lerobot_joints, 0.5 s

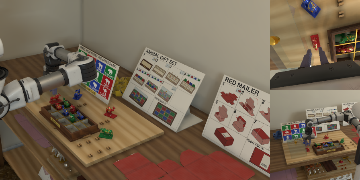R joints 8 98 -96 98 -83 78 89, 643 358 88, 0 9 -100, -1 -100 -9, 25. Torso joints 605. Base. Camera -77 -1132 913, 58 68 -44, 78 -62 5
{"j1.pos": 8.4, "j2.pos": 98.0, "j3.pos": -96.3, "j4.pos": 97.7, "j5.pos": -82.5, "j6.pos": 77.7, "j7.pos": 88.7, "grip.pos": 23, "t1.pos": 605.5, "forward.pos": 0.0, "left.pos": 0.0, "turn_left.pos": 0.0}

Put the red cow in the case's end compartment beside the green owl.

{"j1.pos": 8.4, "j2.pos": 97.2, "j3.pos": -97.4, "j4.pos": 98.0, "j5.pos": -83.6, "j6.pos": 76.7, "j7.pos": 89.6, "grip.pos": 23, "t1.pos": 605.4, "forward.pos": 0.0, "left.pos": 0.0, "turn_left.pos": 0.0}
